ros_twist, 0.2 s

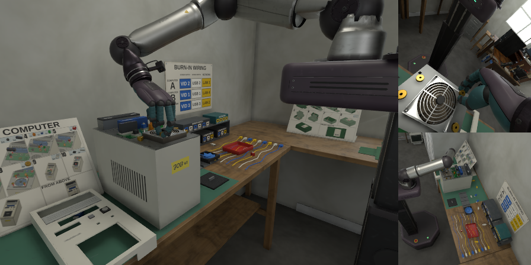R 408 252 275, 0 0 -100, -100 -6 0, 11, tips 15 32 125, 24 57 126, 7 58 126, -10 41 66, -21 39 60. Base. Camera -26 614 422, 63 -73 -26, -76 -65 0

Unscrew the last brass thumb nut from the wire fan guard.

twist: {linear: {x: 0.001, y: -0.003, z: 0.000}, angular: {x: 0.00, y: 0.01, z: 1.48}}
gripper: {position: 0.000}
thumb: {thumb_x: 0.004, thumb_y: 0.046, thumb_z: -0.015}
index: {index_x: -0.006, index_y: -0.019, index_z: -0.009}
middle: {middle_x: -0.005, middle_y: -0.018, middle_z: -0.014}
ring: {ring_x: 0.000, ring_y: 0.000, ring_z: -0.010}
little: {little_x: -0.001, little_y: 0.000, little_z: -0.008}
cmd_vel: {linear: {x: 0.000, y: 0.000}, angular: {z: 0.00}}
